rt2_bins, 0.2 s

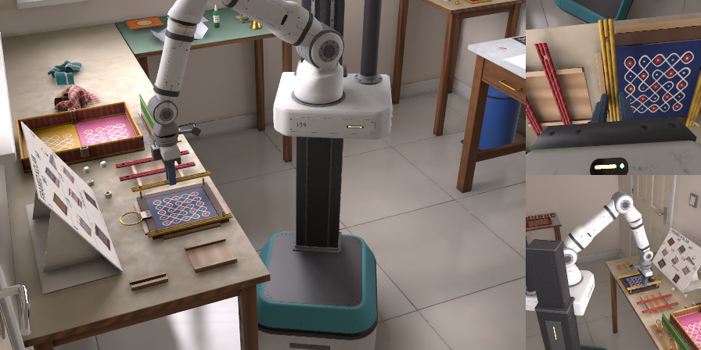R 306 -411 54, -1 1 -100, 87 49 0, 19. Base. Camera 1871 86 1037, -85 -12 -52, -13 99 -2

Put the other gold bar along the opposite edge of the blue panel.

0 128 128 122 128 128 126 254 128 128 128
